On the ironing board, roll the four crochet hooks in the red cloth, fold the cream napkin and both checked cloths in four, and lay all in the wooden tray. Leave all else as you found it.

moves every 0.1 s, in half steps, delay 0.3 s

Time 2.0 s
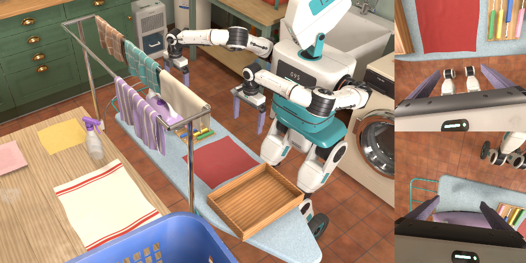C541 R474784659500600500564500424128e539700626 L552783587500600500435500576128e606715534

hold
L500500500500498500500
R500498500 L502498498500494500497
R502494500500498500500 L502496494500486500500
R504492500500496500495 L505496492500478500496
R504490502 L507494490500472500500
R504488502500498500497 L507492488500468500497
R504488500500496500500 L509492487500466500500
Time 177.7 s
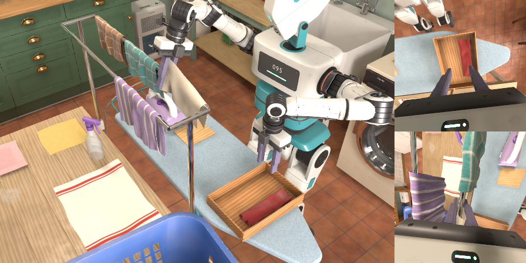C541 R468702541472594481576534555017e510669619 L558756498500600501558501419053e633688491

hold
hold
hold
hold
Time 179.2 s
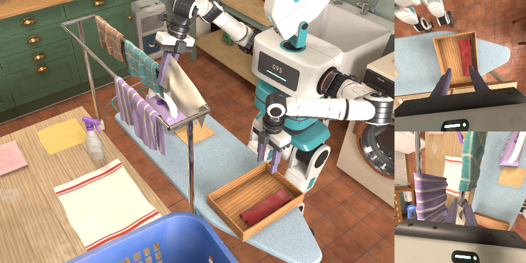C541 R469699542470593478576537554017e511667621 L558756498500600501558501419053e633688491

R504486502
R504486502500500502500
R504486502
R504486502498500502500
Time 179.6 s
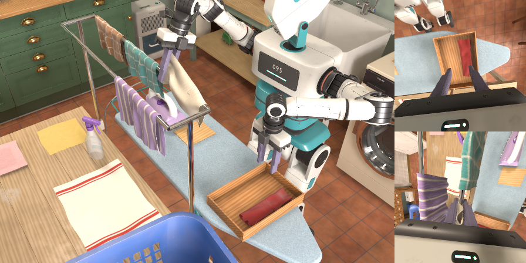C541 R469696542469592478576538553017e511666622 L558756498500600501558501419053e633688491

R504486502
R504484502
R502486502
R502490502498500502500
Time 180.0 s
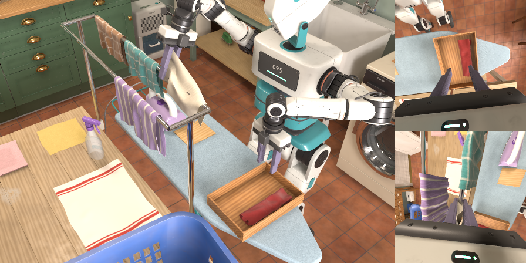C541 R470694543468592478575539553017e512665622 L558756498500600501558501419053e633688491

R500492500
R502490502
R502490500
R502492500498502502500
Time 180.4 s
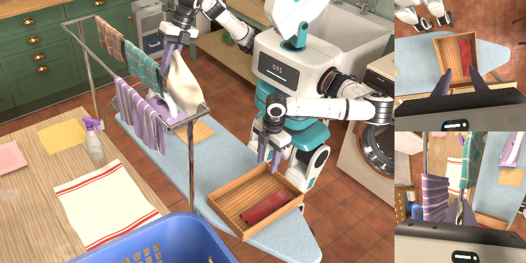C541 R471691543468592477575540553016e513664623 L558756498500600501558501419053e633688491

R500492500
R500494502500500502497
R502498500
R502496502
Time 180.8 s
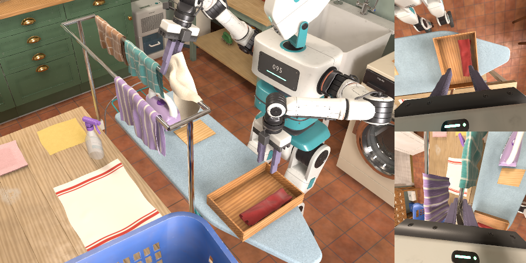C541 R472689544467591476575541552015e514663623 L558756498500600501558501419053e633688491

R502494502
R502494502498500500500
R504496500498500502497
R502494502
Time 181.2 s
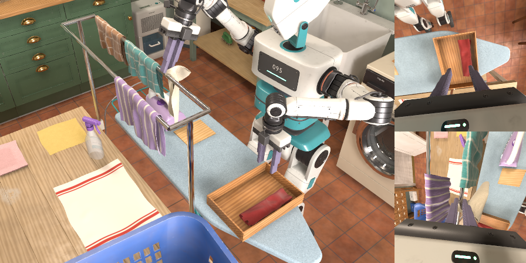C541 R472688544466591476574541552014e514663623 L558756498500600501558501419053e633688491

R502494502500500500497
R502494500
R502496500
R504494502500500502500
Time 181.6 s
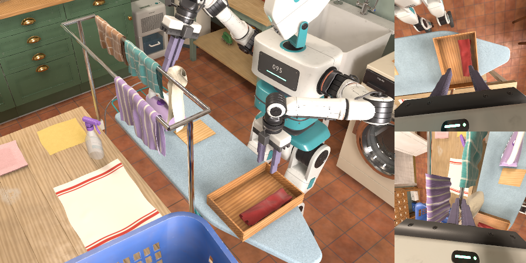C541 R472687545465590475574543552008e514662624 L558756498500600501558501419053e633688491

R504492502
R502494502
R500500500
hold
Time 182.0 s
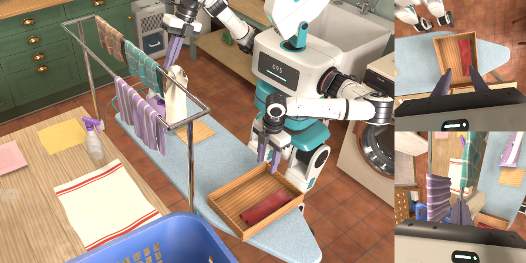C541 R473685545465590475574543552002e515662624 L558756498500600501558501419053e633688491

hold
hold
hold
hold
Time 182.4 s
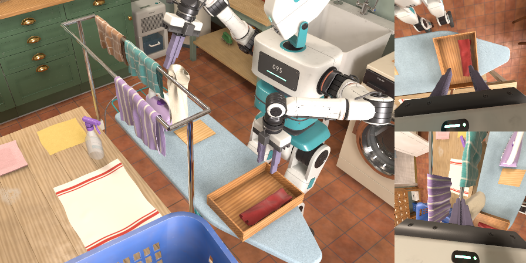C541 R473685545465590475574543552002e515662624 L558756498500600501558501419053e633688491

hold
hold
hold
hold
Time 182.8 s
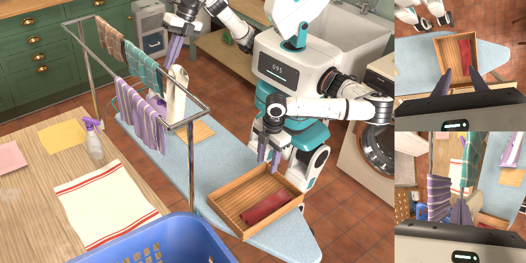C541 R473685545465590475574543552002e515662624 L558756498500600501558501419053e633688491

hold
hold
hold
hold
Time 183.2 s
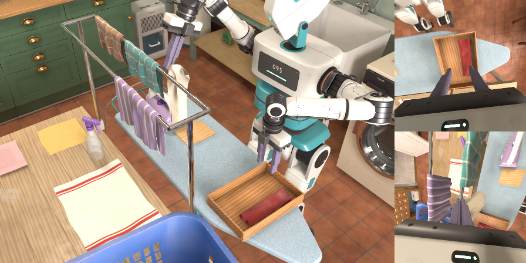C541 R473685545465590475574543552002e515662624 L558756498500600501558501419053e633688491

hold
hold
hold
hold
